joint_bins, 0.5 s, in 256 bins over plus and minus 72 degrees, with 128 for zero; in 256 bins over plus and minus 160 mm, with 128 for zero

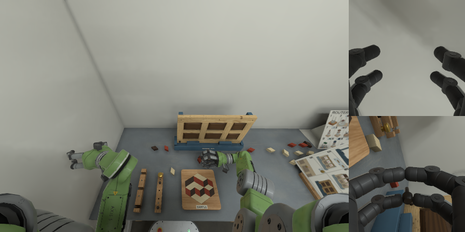R joints 31 9 46 2 127 -146 -58, 446 -163 113, 1 100 -9, 20 8 98, 0, tips 18 -8 130, 18 5 130, -18 14 130, -18 -13 130. L joints -13 -50 58 123 -24 -120 -32, 358 364 370, 39 83 -40, -70 55 45, 66, tips 19 41 146, 18 -41 147, -18 -41 146, -18 41 146. Torso joints 838. Base. Head 0 45. Camera 114 -1 827, 71 0 -71, 0 -100 0

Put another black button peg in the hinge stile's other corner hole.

151 126 123 128 138 146 155 0 128 128 128 128 128 128 128 128 128 128 128 128 128 128 128 128 128 128 128 133 128 128 128 128 128 128 128 128 128 128 128 128 128 128 128 128 128 128
